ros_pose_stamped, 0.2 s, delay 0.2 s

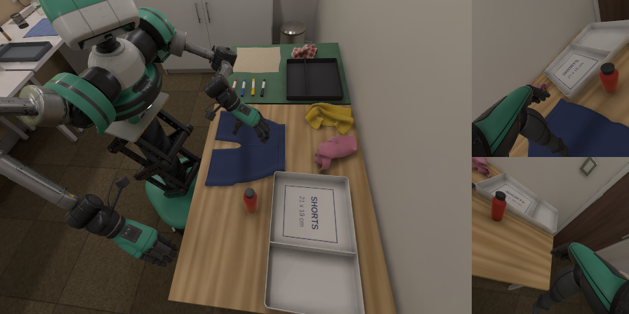R 390 -451 199, 0 0 -100, 100 0 0, 96, tips 15 -12 123, 21 106 124, 4 106 125, -13 107 122, -28 104 102. L 513 -2 203, 0 0 -100, -100 0 0, 96, tips 15 12 123, 21 -106 124, 4 -106 125, -13 -107 122, -28 -104 102. Base. Camera 734 -510 876, -29 50 -82, 93 37 -10
right_pose: {position: {x: 0.3899, y: -0.4508, z: 0.1988}, orientation: {x: -0.707, y: -0.707, z: 0.000, w: 0.000}}
right_gripper: {position: 0.0960}
right_thumb: {thumb_x: 0.0149, thumb_y: -0.0120, thumb_z: 0.1231}
right_index: {index_x: 0.0211, index_y: 0.1056, index_z: 0.1242}
right_middle: {middle_x: 0.0039, middle_y: 0.1063, middle_z: 0.1253}
right_ring: {ring_x: -0.0125, ring_y: 0.1067, ring_z: 0.1216}
right_little: {little_x: -0.0282, little_y: 0.1043, little_z: 0.1022}
left_pose: {position: {x: 0.5128, y: -0.0018, z: 0.2027}, orientation: {x: 0.707, y: -0.707, z: 0.000, w: 0.000}}
left_gripper: {position: 0.0960}
left_thumb: {thumb_x: 0.0151, thumb_y: 0.0120, thumb_z: 0.1231}
left_index: {index_x: 0.0211, index_y: -0.1057, index_z: 0.1242}
left_middle: {middle_x: 0.0040, middle_y: -0.1062, middle_z: 0.1253}
left_ring: {ring_x: -0.0125, ring_y: -0.1069, ring_z: 0.1216}
left_little: {little_x: -0.0281, little_y: -0.1044, little_z: 0.1022}
base: {forward: 0.0000, left: 0.0000, turn_left: 0.000}

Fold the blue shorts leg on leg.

right_pose: {position: {x: 0.3901, y: -0.4510, z: 0.1987}, orientation: {x: -0.707, y: -0.707, z: 0.000, w: 0.000}}
left_pose: {position: {x: 0.5148, y: 0.0089, z: 0.2007}, orientation: {x: 0.692, y: -0.722, z: -0.001, w: 0.000}}
left_thumb: {thumb_x: 0.0151, thumb_y: 0.0100, thumb_z: 0.1241}
left_index: {index_x: 0.0211, index_y: -0.1037, index_z: 0.1252}
left_middle: {middle_x: 0.0040, middle_y: -0.1032, middle_z: 0.1253}
left_ring: {ring_x: -0.0125, ring_y: -0.1039, ring_z: 0.1216}
left_little: {little_x: -0.0281, little_y: -0.1024, little_z: 0.1032}
